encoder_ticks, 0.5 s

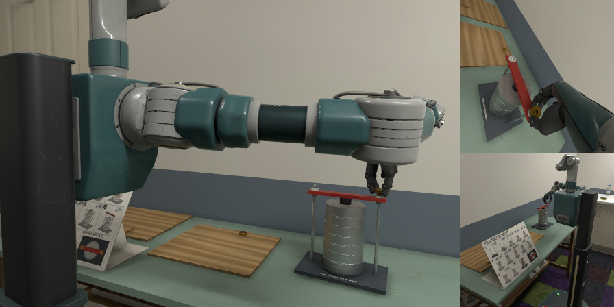R joints 79 77 -72 74 114 -71 -52, 539 -448 249, 1 0 -100, 71 71 0, 18, tips 14 29 124, 24 61 126, 6 64 125, -10 40 60, -21 40 54. Torso joints 723. Base. Camera -368 -553 416, 84 53 -10, 53 -85 2
2950,2919,1224,2888,3343,1235,1462,18,14,29,124,24,61,126,6,64,125,-10,40,60,-21,40,54,723,0,0,2048

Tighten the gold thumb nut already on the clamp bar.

2940,3001,1206,3151,2911,1376,2309,3,17,44,120,23,54,124,6,58,123,-10,42,56,-21,41,52,723,0,0,2048
